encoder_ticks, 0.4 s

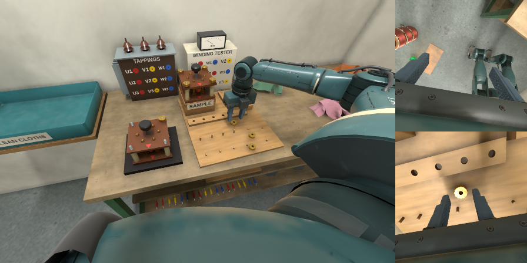R joints 63 68 -73 90 80 -82 35, 454 -423 55, 0 0 -100, -24 -97 0, 41. L joints 0 115 17 117 120 -93 32, 332 365 313, 0 0 -100, 0 -100 0, 110. Torso joints 387. Base. Head -30 48. Camera 98 -39 514, 58 -34 -74, -50 -87 0
2764,2827,1222,3074,2963,1113,2442,41,2051,3351,2241,3384,3409,993,2411,110,387,0,0,2048,1708,2590

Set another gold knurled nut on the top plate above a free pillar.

2739,2816,1214,3058,2952,1145,2440,41,2052,3351,2241,3385,3409,993,2412,110,387,0,0,2048,1708,2590
